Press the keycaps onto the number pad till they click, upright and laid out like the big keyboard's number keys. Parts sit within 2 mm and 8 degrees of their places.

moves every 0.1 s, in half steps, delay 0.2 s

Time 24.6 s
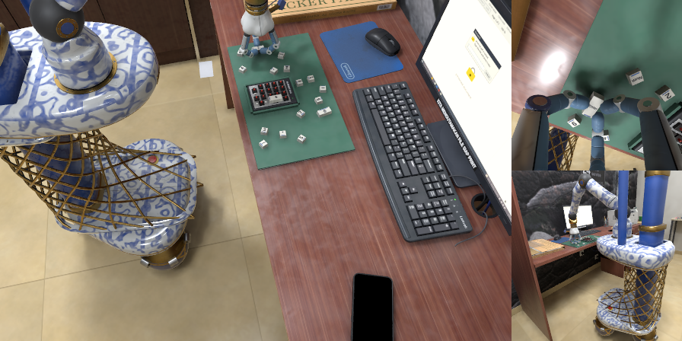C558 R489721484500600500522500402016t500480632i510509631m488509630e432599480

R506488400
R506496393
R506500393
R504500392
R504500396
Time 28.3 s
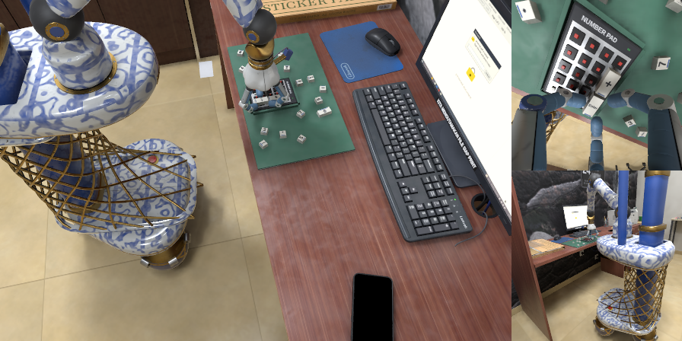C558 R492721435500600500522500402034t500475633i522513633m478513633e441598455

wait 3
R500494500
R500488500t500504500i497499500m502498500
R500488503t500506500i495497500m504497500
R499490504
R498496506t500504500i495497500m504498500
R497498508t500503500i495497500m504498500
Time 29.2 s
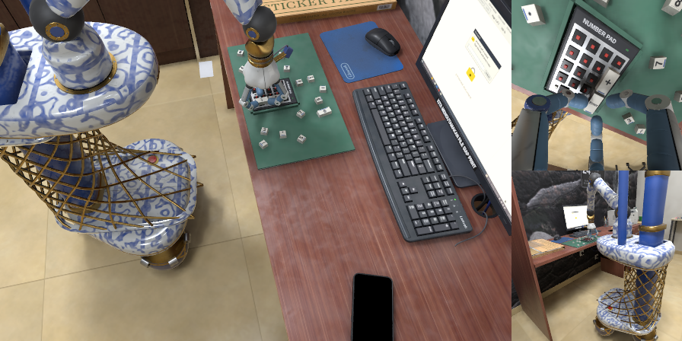C558 R492719435500600500522500402026t500480633i518511633m481510633e440597455

Rt500503500i495497500m504498500
Rt500504500i495497500m504498500
Rt500504500i495497500m504498500
Rt500504500i495497500m504498500
Rt500505500i495497500m504497500
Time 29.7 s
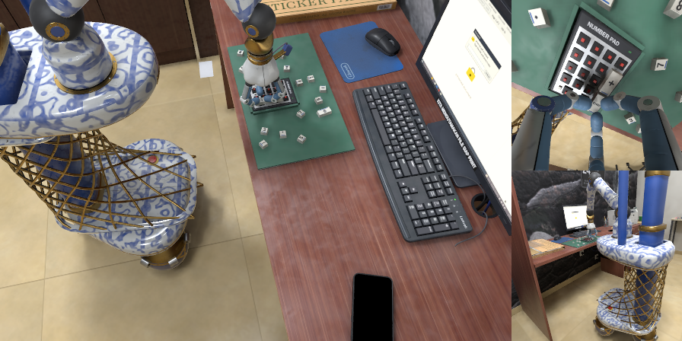C558 R492719436500600500522500402013t500485633i511507633m487508633e440597456

Rt500505500i495497500m504497500
R500504500t500505500i495497500m504497500
R500508500t500505500m505498500
R500512500t500505500m505498500
R498518499t500504497i495497496m505498496
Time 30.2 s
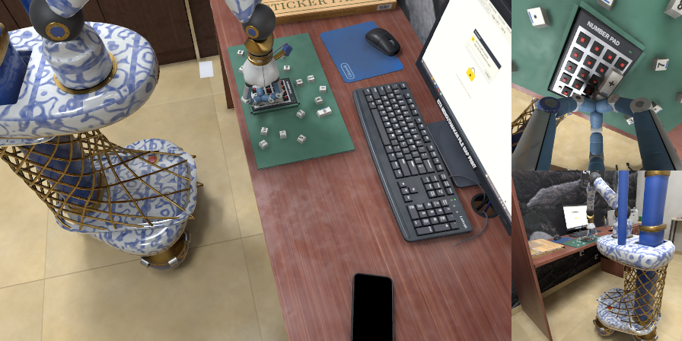C558 R492719436500600500522500402000t500491633i505503633m492504633e440597456

R498524499t500511492i485491487m514492488
R498530499t500517486i477487477m522488478
R500532500t500518485i475486475m524487476
R497534500t500517487i476486478m522488479
R497534500t500517488
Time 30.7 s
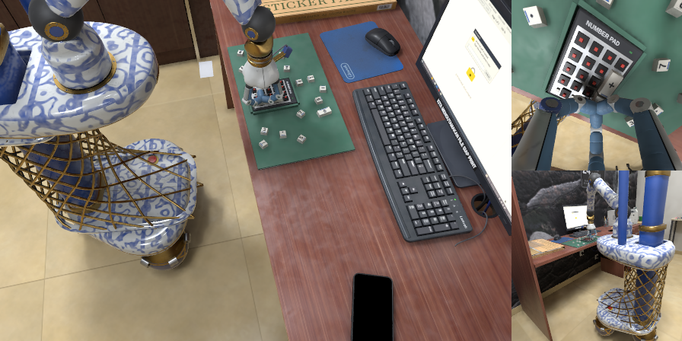C558 R492720436501600500522500402000t500494630i505503630m494503630e441598456

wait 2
R497512500t500515489i479487481m520489482
R500492503500498503500t500507495i488493491m512494491
R510480510500492500500t500493501i505502500m496503500
R528474520500484500500t500488502i511506501m491506501
R555482540500470500500
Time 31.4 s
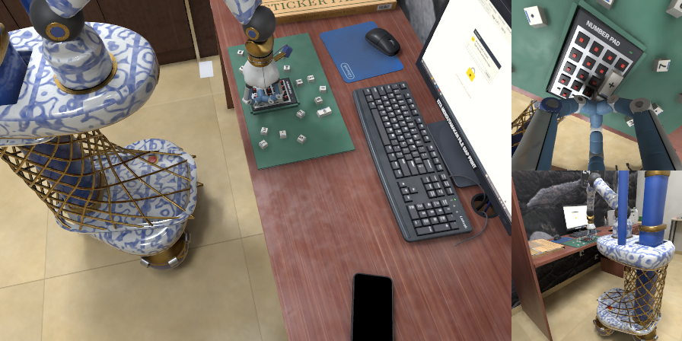C558 R492719437500600500523500403000t500493631i505503631m494503631e440597456

R578496559500458500500t500494501
R588506569500452500500i503502501m497502501
R586514565500452500500
R565518550501464498500
R541516532501476498500
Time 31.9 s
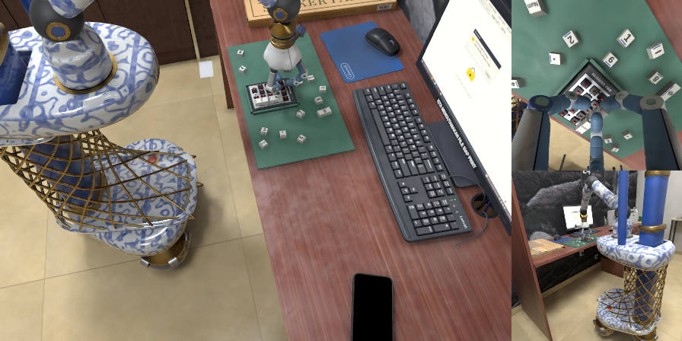C558 R510717450499600499554500416019t500482633i515509632m485508632e447607460

R519510514
hold
R500500500501500498500
hold
hold
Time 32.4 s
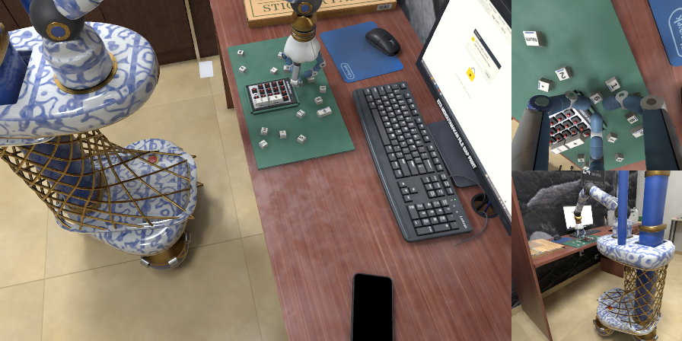C558 R517720456500600500566500425019t500482633i515509632m485509632e450612461

hold
R500500500500488500500t500499500i501501500m499501500
R502500501500472500500
R506500502500448500500
R509500504500426500500
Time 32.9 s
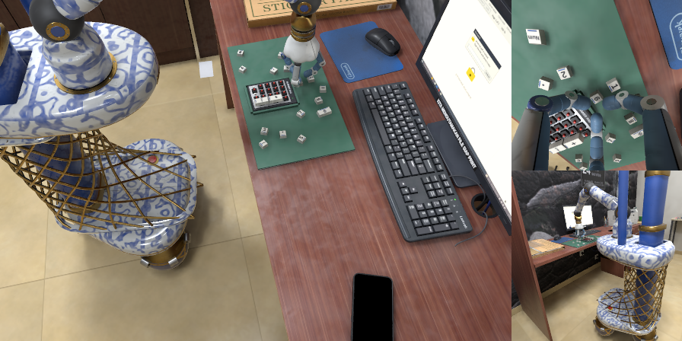C558 R518720456500600500573500432021t500482633i516509632m484509632e450611460

R509500504502410501500
R509500504502404501500
R509500504500404500500
R511500505500402500500
R511500505500402500500
